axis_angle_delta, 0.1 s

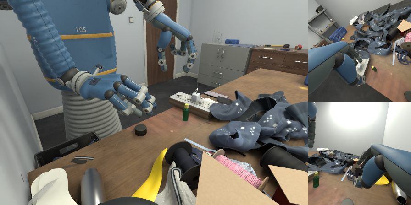R 730 -29 151, 51 51 -69, 82 -4 57, 72, tips 27 25 198, 42 124 200, 11 124 200, -18 65 107. L 661 211 255, 0 0 -100, -64 -77 0, 70, tips 26 -27 198, 42 -122 199, 11 -123 199, -18 -64 106. Camera 1138 -319 429, -68 58 -45, 65 76 -1

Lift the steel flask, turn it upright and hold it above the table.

right position: 1.1 -3.3 -0.1; rotation: -0.85 -0.12 0.51 11.6; gripper: 7.2; thumb: 0.0 -0.1 0.0; index: 0.0 0.0 0.0; middle: 0.0 -0.1 0.0; ring: 0.0 0.0 -0.1
left position: 0.0 -1.0 -0.6; rotation: 0.00 0.05 1.00 1.5; gripper: 7.0; thumb: 0.0 0.0 0.0; index: 0.0 0.0 0.0; middle: 0.0 0.0 0.0; ring: 0.0 0.0 0.0
